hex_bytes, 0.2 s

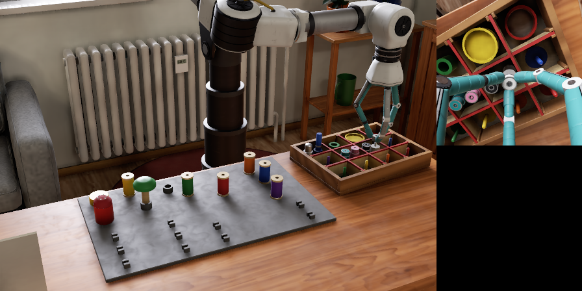R 397 627 1247, 0 100 0, 87 0 -50, 15, tips 0 -13 199, 12 7 199, -13 7 199. Base. Camera 1534, 0 46 89, 100 1 0

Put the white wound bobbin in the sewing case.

7FA7FE83F800800800FEC800800800800800800800800800800800800
